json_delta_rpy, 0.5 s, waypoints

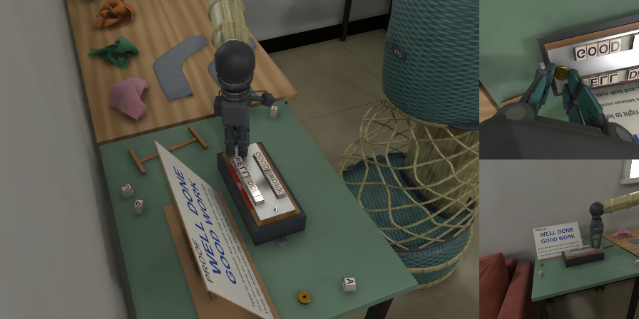R 712 108 86, 0 1 -100, 48 88 1, 25. Camera 973 863 822, -24 -67 -70, -94 35 -2

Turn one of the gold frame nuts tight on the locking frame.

{"arm": {"position": {"x": -9.9, "y": -6.0, "z": -0.3}, "rotation": {"roll": 0.1, "pitch": 0.0, "yaw": -57.6}, "grip": 0.15}}
